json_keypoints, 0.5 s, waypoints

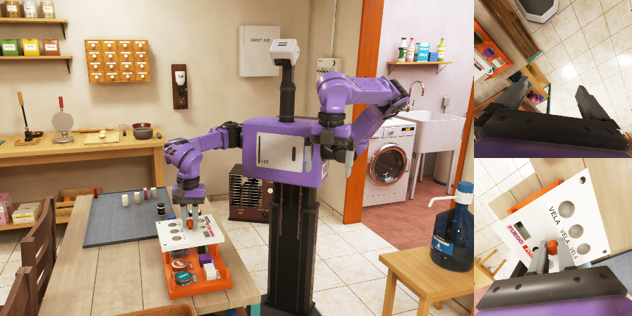R 597 -122 1022, -1 0 -100, 45 -89 0, 21. L 520 274 1231, 0 0 -100, 0 100 0, 94. Base. Camera 1445 456 1534, -86 -42 -29, -44 90 0
{"right": {"points": [597.8, -121.6, 1141.6, 587.8, -103.2, 1021.6, 606.3, -140.0, 1021.5]}, "left": {"points": [519.8, 273.4, 1350.9, 519.7, 330.6, 1231.0, 519.7, 216.6, 1230.8]}, "base": [0.0, 0.0, 0.000]}

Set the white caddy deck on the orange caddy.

{"right": {"points": [607.2, -91.4, 1090.5, 599.7, -75.3, 970.6, 615.0, -106.8, 970.5]}, "left": {"points": [519.7, 273.6, 1350.9, 519.5, 330.7, 1231.0, 519.5, 216.7, 1230.9]}, "base": [0.2, 0.0, 0.000]}
